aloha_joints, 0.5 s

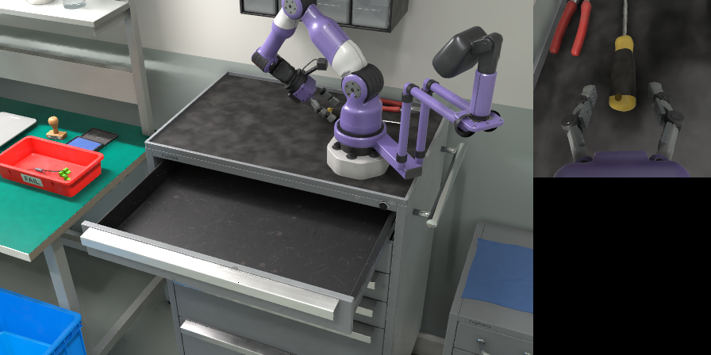R joints 61 44 110 55 58 -66, -34 -215 138, -69 33 -65, 52 85 -12, 62. Camera 638 1170 963, -27 -78 -56, -94 35 -4
[1.059, 0.762, 1.919, 0.967, 1.006, -1.155, 0.75]

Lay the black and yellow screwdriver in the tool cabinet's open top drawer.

[1.083, 0.766, 1.951, 0.926, 0.968, -1.119, 0.27]
